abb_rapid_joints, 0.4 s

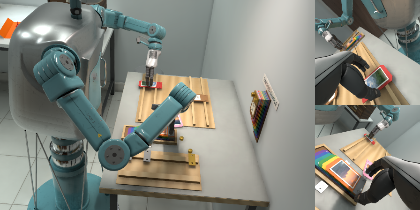R joints 50 28 -34 106 77 -93 -39, 445 -106 65, 0 0 -100, -3 100 0, 65, tips 15 7 125, 21 87 125, 4 87 125. L joints 17 70 -17 126 99 -72 -54, 337 263 41, 0 0 -100, -1 100 0, 64, tips 15 -7 124, 21 -87 125, 4 -87 125. Torso joints 272. Base. Camera 390 -1080 808, 0 83 -56, 100 5 7
T_ROB_R: MoveAbsJ [49.7,28.5,-34.4,106.1,76.7,-92.9,-38.9], vmax, fine, tool0;
T_ROB_R: g_MoveTo 65.0;
T_ROB_R: Set_thumb [15.4,6.9,124.7];
T_ROB_R: Set_index [21.0,86.9,125.4];
T_ROB_R: Set_middle [4.4,87.0,125.5];
T_ROB_L: MoveAbsJ [16.9,70.4,-16.5,125.6,99.1,-71.8,-54.0], vmax, fine, tool0;
T_ROB_L: g_MoveTo 64.4;
T_ROB_L: Set_thumb [14.8,-7.4,124.2];
T_ROB_L: Set_index [21.0,-86.5,125.1];
T_ROB_L: Set_middle [4.0,-87.1,125.4];
Set_torso [272.0];
Set_base [0.0,0.0,0.0];

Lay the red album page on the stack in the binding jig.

T_ROB_R: MoveAbsJ [42.9,40.0,-25.9,115.3,85.2,-94.3,-40.5], vmax, fine, tool0;
T_ROB_R: g_MoveTo 65.4;
T_ROB_R: Set_thumb [15.4,6.7,124.7];
T_ROB_R: Set_index [21.0,87.1,125.3];
T_ROB_R: Set_middle [4.4,87.2,125.5];
T_ROB_L: MoveAbsJ [16.9,70.4,-16.5,125.5,99.2,-71.8,-54.1], vmax, fine, tool0;
T_ROB_L: g_MoveTo 64.8;
T_ROB_L: Set_thumb [14.9,-7.2,124.2];
T_ROB_L: Set_index [20.9,-85.9,125.1];
T_ROB_L: Set_middle [4.0,-87.4,125.5];
